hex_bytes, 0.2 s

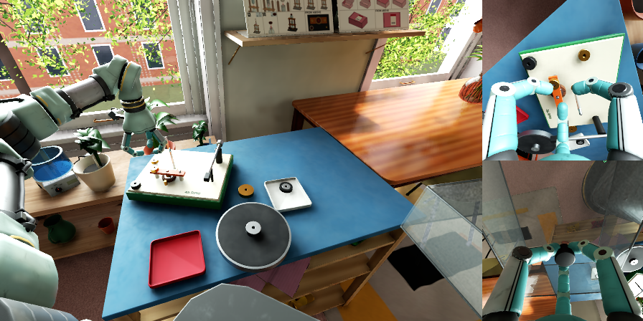R 455 233 119, 0 100 0, -91 0 41, 15, tips 0 -13 144, 14 10 144, -13 10 145. L -294 399 553, 0 100 1, -22 0 98, 34, tips 0 25 132, 22 -12 132, -22 -13 133. Base. Head 24 38. Camera 535, 0 62 79, 100 0 0

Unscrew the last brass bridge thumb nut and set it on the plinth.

800800800800800800B5F8008008008008008008008008007C87887E98027FFC5CC33800800800800800800800800800800800800800800
